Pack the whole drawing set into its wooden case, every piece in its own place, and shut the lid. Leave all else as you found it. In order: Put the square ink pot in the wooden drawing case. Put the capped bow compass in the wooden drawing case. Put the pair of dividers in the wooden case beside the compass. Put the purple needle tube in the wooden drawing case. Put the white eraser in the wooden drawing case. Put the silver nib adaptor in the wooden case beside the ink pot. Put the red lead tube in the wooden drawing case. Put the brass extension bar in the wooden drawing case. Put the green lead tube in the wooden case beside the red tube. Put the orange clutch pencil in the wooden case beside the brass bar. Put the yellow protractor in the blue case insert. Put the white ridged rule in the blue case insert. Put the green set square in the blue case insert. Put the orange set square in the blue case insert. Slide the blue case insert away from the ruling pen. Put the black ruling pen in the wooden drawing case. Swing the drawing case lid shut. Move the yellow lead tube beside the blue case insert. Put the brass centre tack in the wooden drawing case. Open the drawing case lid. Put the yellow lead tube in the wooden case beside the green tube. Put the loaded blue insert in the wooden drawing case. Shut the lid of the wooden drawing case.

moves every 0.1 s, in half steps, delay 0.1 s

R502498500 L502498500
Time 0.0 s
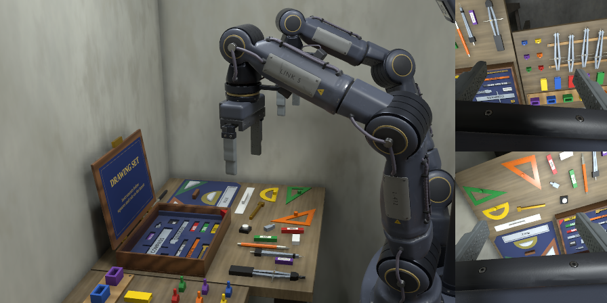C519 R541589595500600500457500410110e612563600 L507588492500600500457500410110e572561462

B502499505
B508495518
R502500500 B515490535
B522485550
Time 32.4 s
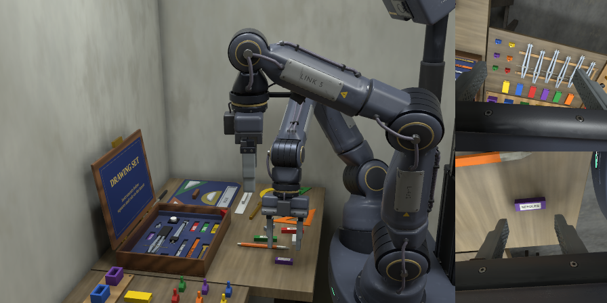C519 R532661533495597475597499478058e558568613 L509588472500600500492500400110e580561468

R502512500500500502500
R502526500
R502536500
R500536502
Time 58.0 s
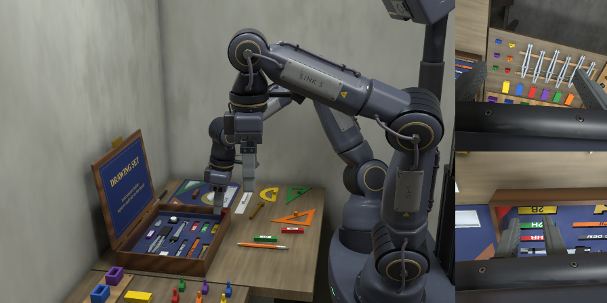C519 R497657580490600501486500401028e565566617 L509588472500600500492500400110e581561468

R636508485500492490500
R634508487500492492500
R626506487500494492500
R615506489500496492500
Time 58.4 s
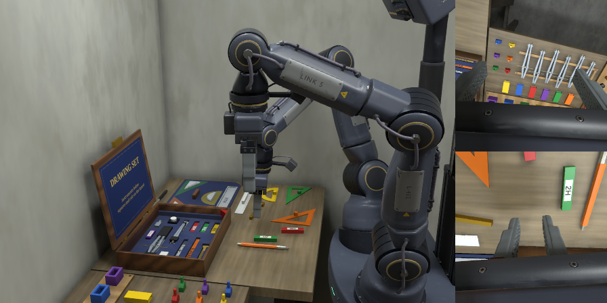C519 R524659577496600500491500400028e581561620 L509588472500600500492500400110e580561468

R594506490499496494500
R569506493
R544508494
R523506497
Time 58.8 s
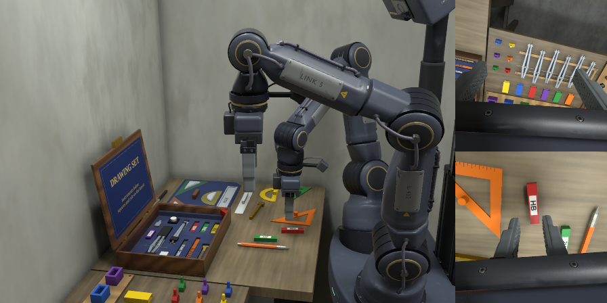C519 R542660575499600500494500400028e590561622 L509588472500600500492500400110e580561468

R511504498
R504500501
hold
hold
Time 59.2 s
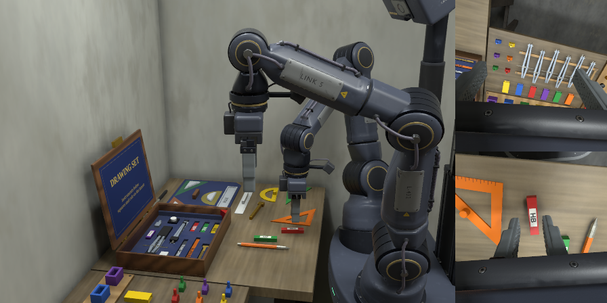C519 R544661575499600500494500400028e590561622 L509588472500600500492500400110e580561468

R498504500
R496510499
R494518499
R496526499498498498500
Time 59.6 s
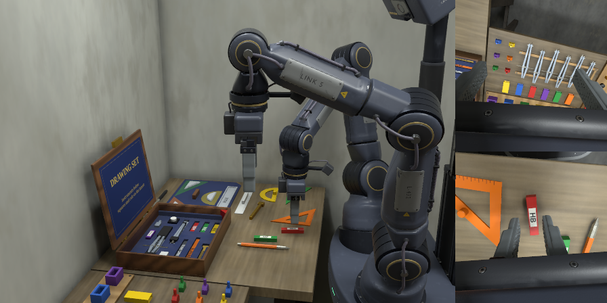C519 R543663575500600500494500400028e588561621 L509588472500600500492500400110e580561468

R496530499
R498530500500500500500
R500522500
R502514498
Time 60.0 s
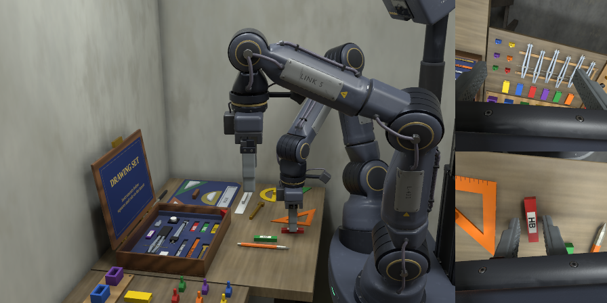C519 R542669574501600500494500400028e582561620 L509588472500600500492500400110e580561468

hold
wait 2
R502500502500500500480
hold
hold
